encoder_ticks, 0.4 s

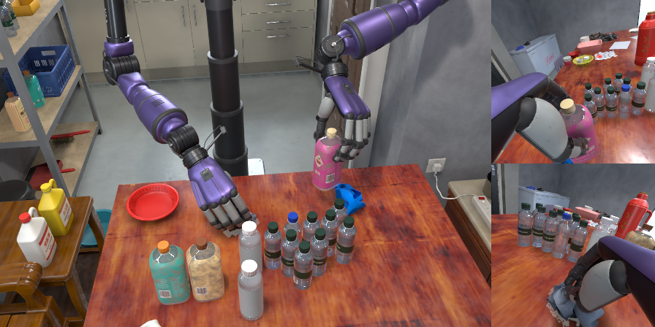R joints 6 8 -36 83 14 -29 22, 656 37 42, 10 43 -90, 94 25 22, 0, tips 28 76 213, 36 99 219, 7 95 217, -22 94 213, -48 98 191. L joints 34 62 -82 130 -8 -71 125, 574 337 242, 28 -29 -91, -86 -51 -10, 67, tips 26 -36 218, 37 -129 220, 8 -129 219, -21 -122 213, -49 -126 191. Torso joints 777. Camera 1725 23 1132, -78 2 -63, 6 100 -4
2113,2135,1643,2994,2208,1720,2296,0,28,76,213,36,99,219,7,95,217,-22,94,213,-48,98,191,2435,2754,1114,3523,1952,1238,3471,67,26,-36,218,37,-129,220,8,-129,219,-21,-122,213,-49,-126,191,777

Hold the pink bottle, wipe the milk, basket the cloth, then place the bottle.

2086,2200,1661,3143,2239,1633,2312,0,30,94,206,35,82,213,7,93,216,-21,95,213,-48,98,191,2435,2753,1114,3524,1952,1235,3470,52,28,-66,211,37,-110,215,7,-119,216,-21,-122,213,-48,-126,191,777
